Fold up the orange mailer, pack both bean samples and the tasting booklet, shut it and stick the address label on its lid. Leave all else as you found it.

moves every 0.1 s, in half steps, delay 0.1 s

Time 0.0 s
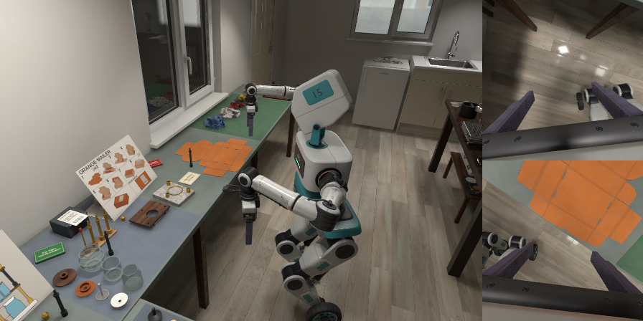C531 R518715702500600500494500600128e592659710 L512730492500600500493500600128e575675452

hold
R500496500 L500496500
R500484500e500484500 L500484500e500484500
R500470500e500468500 L500468500e500468500
R500456500e500458500 L500458500e500458500
R500448500e499454498 L500450500e499456502
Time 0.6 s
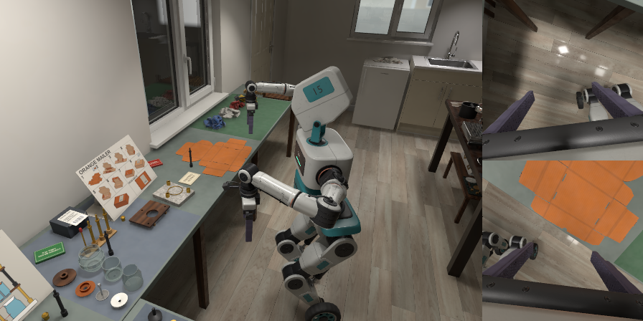C531 R518709702500600500494500600128e592652710 L512724492500600500493500600128e575669452

R500452500e501456498 L500452500e499458502
R500462500e500462500 L500460500e500460500
R500464500e499462502 L500464500e500462500
R500458500e500458500 L500458500e500460500
R500458500e500458500 L500458500e500458500
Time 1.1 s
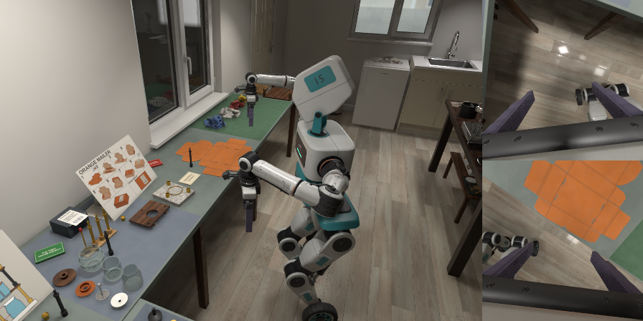C531 R518696702500600500494500600128e591641709 L512711492500600500493500600128e575657452

R500460500e500460500 L500460500e500458500
R500462500e500462500 L500462500e500460500
R500470500e501464502 L500470500e501464498
R500482500e501474504 L500482500e501474498
hold
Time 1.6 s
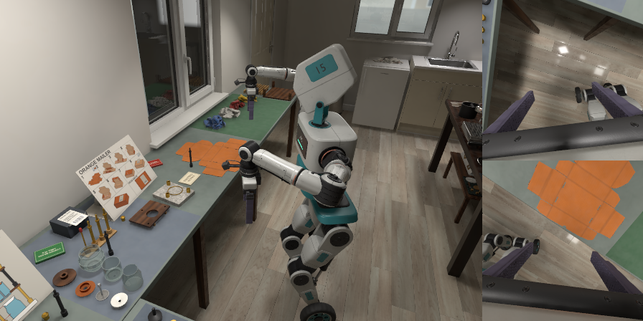C531 R518688702500600500494500600128e592632709 L512702492500600500493500600128e575648452

hold
hold
L500498500
hold
B499500498
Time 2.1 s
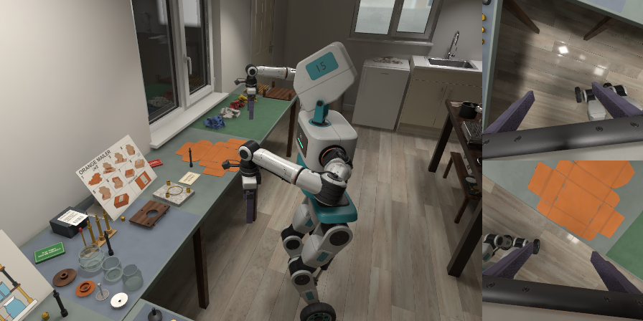C531 R518688702500600500494500600128e592631710 L512702492500600500493500600128e575647452

B496500490
B492500480
B487500469
R503500503 L501498502 B483501459
L499498502 B480501450
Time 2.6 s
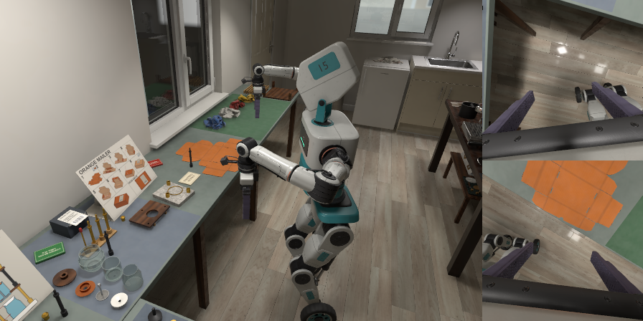C531 R531688708500600500501500600128e602631711 L510702500500600500501500600128e571647455

B477501442
L499500502 B474501436
B471502431
R502498499 B470502426
R502498499 B469502423
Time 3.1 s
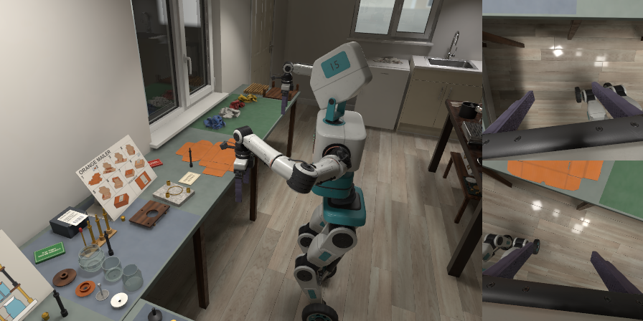C531 R578688723500600500525500597128e645631709 L507702526500600500525500597128e556647467

B469503422
B468503423
B469502425
B471502428
B473502433
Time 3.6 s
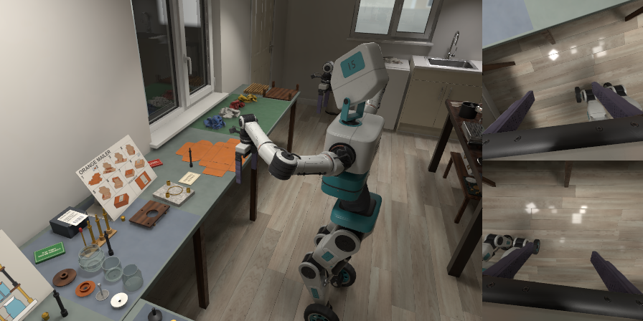C531 R638688725500600500552500585128e699631692 L512702558500600500552500585128e541647487

B475501439
B478501446
B482501454
B486501464
R496500501 L498502499 B490500474
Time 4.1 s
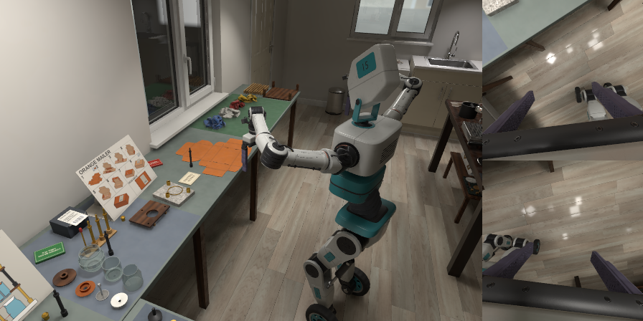C531 R682688715500600500570500572128e738631666 L522702579500600500570500572128e534647506

L499500498 B493500484
R498500501 L499500498 B498500493
B505500492
B514499482
B522499469
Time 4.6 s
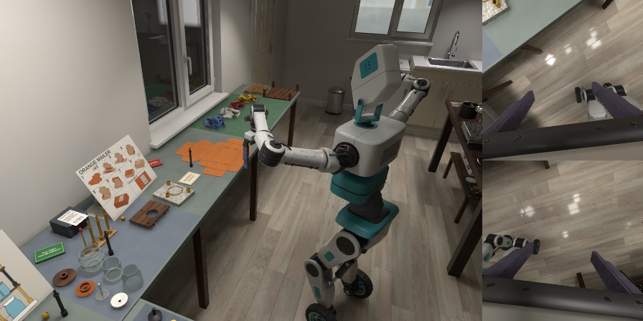C531 R688687714500600500573500568128e741631662 L523702585500600500573500569128e533647510

R501502502 L501500504 B530499457
B538499447
L499502504 B544498439
R501502502 B548497433
L501500502 B551496428
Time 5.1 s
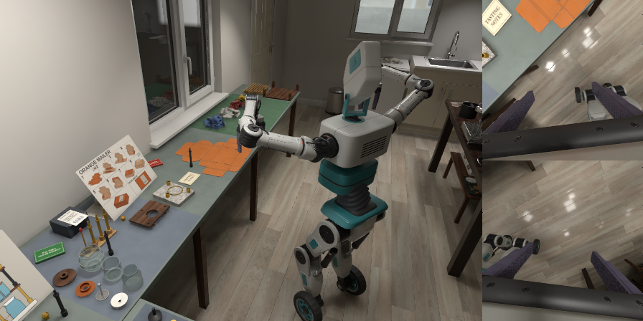C531 R706687721500600500586500551128e747631659 L517703632500600500586500551128e509647558

B553496425
B553496424
B552496426
B549497431
B545497437
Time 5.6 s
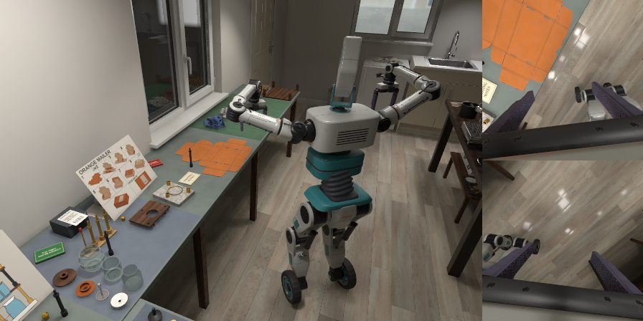C531 R732688725500600500597500525128e753631653 L525702692500600500597500525128e497647624

B540498444
B533498452
B525499463
R499500498 B517500475
L497498495 B509500488
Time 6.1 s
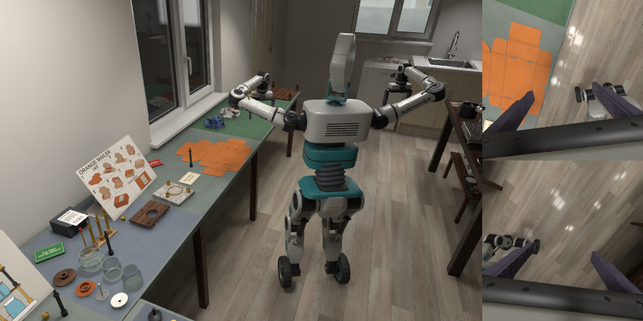C531 R746688723500600500600500509128e756631649 L536702724500600500600500509128e498647659

R496498501 B503500500
B503500509
B506500517
B510500525
L498502501 B513501532
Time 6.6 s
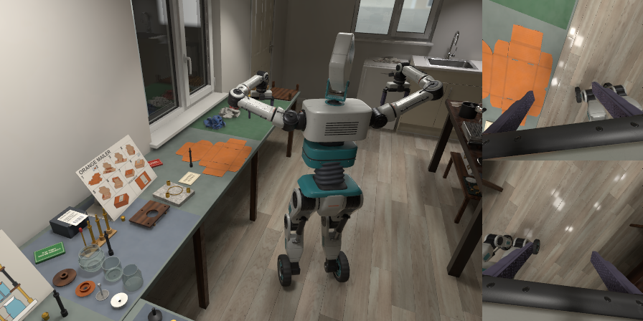C531 R743687729500600500599500511128e755631654 L534702724500600500599500511128e497647661

R499500502 B517501539
B519501547
B522501554
B524501560
R498500501 B526501565
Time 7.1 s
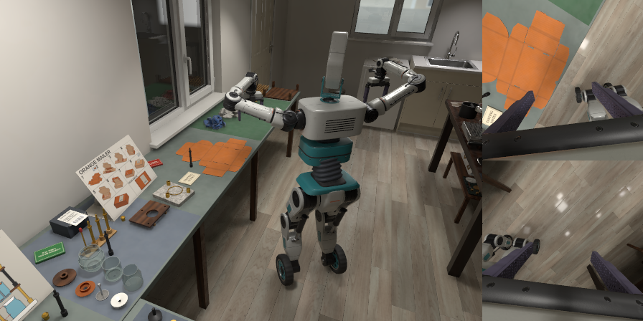C531 R718688762500600500595500531128e744631692 L514702715500600500595500531128e491647644

L498500499 B527502569
L499500498 B529502573
B530502576
B531502579
B532503580
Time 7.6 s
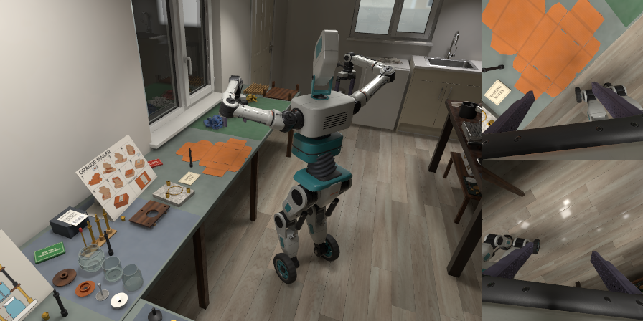C531 R678688794500600500584500554128e725631729 L493702697500600500584500554128e488647625

B532503581
B532502581
B532502580
R500500500 B531502577
B529502575
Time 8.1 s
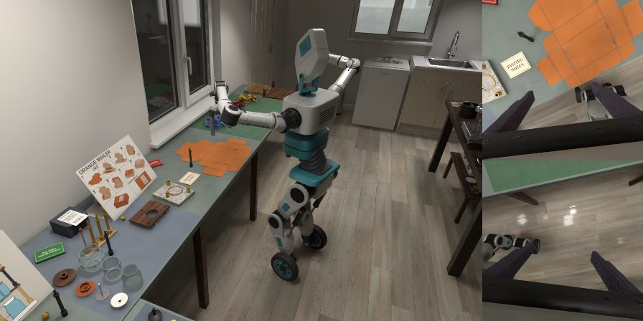C531 R615688820500600500561500579128e676631778 L472702666500600500561500579128e493647595

B528502571
B527502567
B525501562
B522501556
B520501550
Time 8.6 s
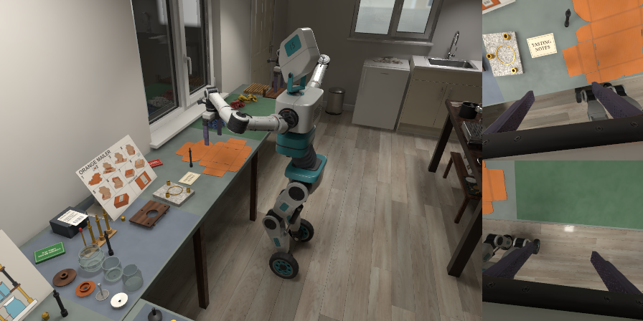C531 R568688825501600500541500591128e641630796 L465702642500600500541500591128e501647579

R502498499 L500500500 B517501543
R502500501 L499500502 B514500536
B511500529
B508500521
R502498501 B505500512
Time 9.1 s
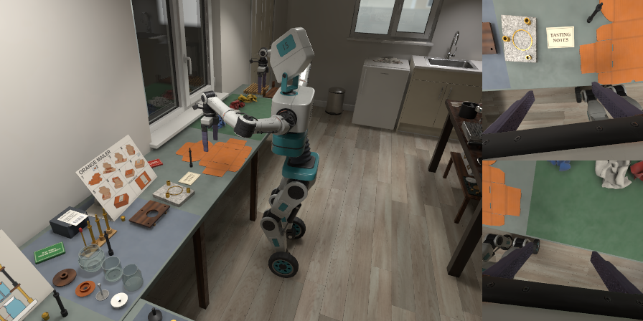C531 R539688822500600500527500596128e611631805 L464702626500600500527500596128e510647568

L499500502
R504500501
hold
hold
R498500499
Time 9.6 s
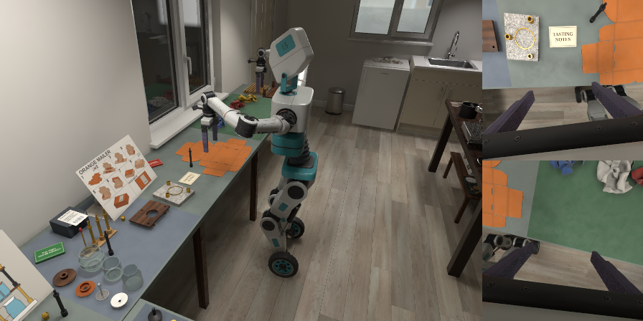C531 R538688822500600500527500596128e610631806 L464702626500600500527500596128e510647568

hold
hold
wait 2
R500504500
R499510498502502501500
R499518498501504502500
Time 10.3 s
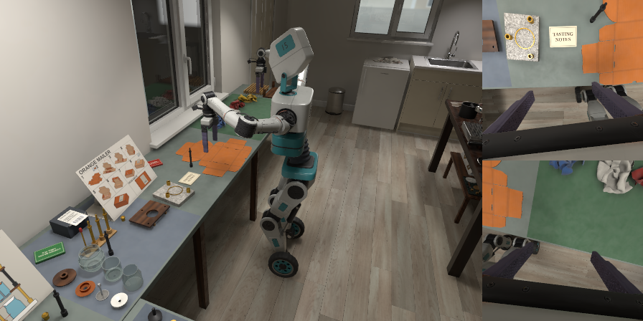C531 R538688822500600500527500596128e610631806 L463702626500600500527500596128e510647568

R497524495503506503500
R493530494505506504500
R490536491505506506500
R482546491504506509500
R467556491506500516500e512544516
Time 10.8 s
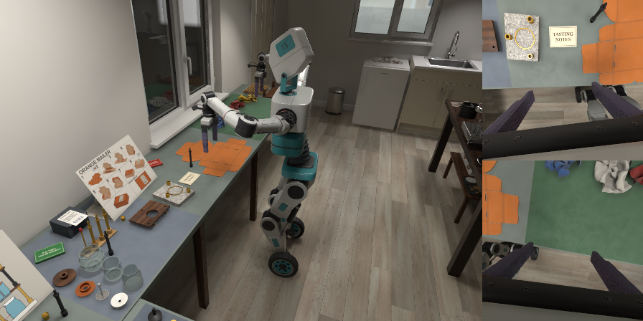C531 R535698820495600504533498594128e613636807 L463702626500600500527500596128e510647568

R451562496506492523500
R435560502506482529500
R423556507508474531500
R413552506511468534500
R401548503514462537500e491558516
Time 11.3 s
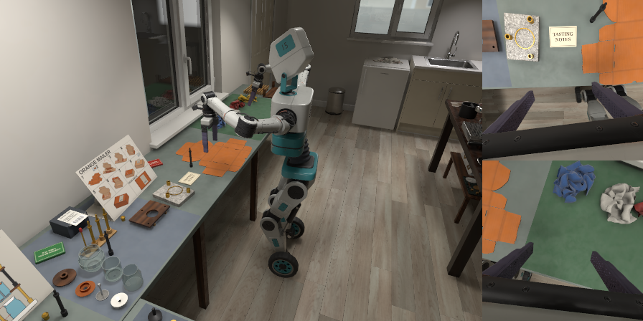C531 R519713820471595507518498598128e614648812 L463702626500600500527500596128e510647568

R394544492520458539500e485564516
R388536478523454542500e483562514
R383526460526448545500
R380512440530444548500
R379494421537440552500e462560508
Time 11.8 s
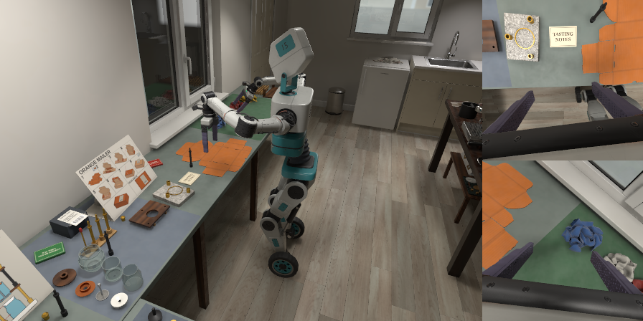C531 R489723813434575503478478595128e609665816 L463702626500600500527500596128e510647568

R377462408547438560500e455554506
R379422400560438567500e449544504
R393388394568440574500e446538501
R418370389574444576500e446528499
R443364379578446577500e444516498
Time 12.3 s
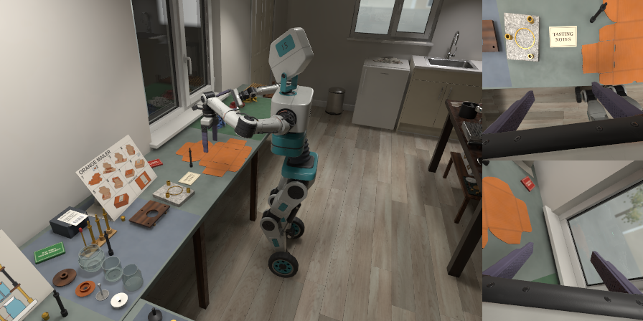C531 R458704785406528482466419547128e595680817 L463702626500600500527500596128e510647568

R467368363579448579500
R493382346580448582500
R522404331581446580500
R546430328581446580500e436496490
R566460332579444581500e437494488
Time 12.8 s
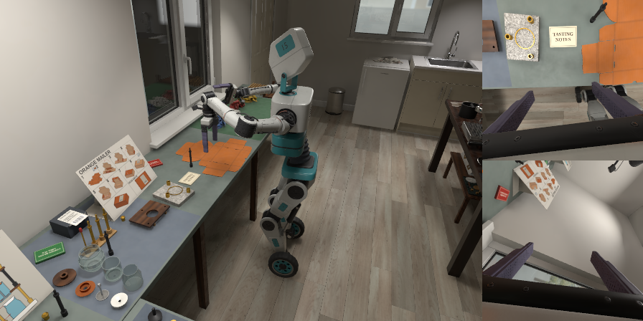C531 R456673744422488439535410472128e579681816 L463702626500600500527500596128e510647568

R581494342577442579500e439480488
R591524360576442576500e441474487
R595552382574442574500e442472483
R590576412574440569500e445464482
R583592443573440565500e449458481
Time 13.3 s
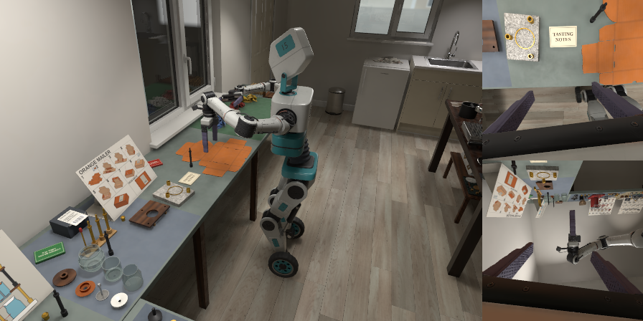C531 R482680703478512403597497477128e559674811 L463702626500600500527500596128e510647568

R570602473572442560500e456460481
R556606500569442556500e460454480
R542602527567444549500e459452476
R527592550565448542500e464454475
R513580564563452535500e469456477
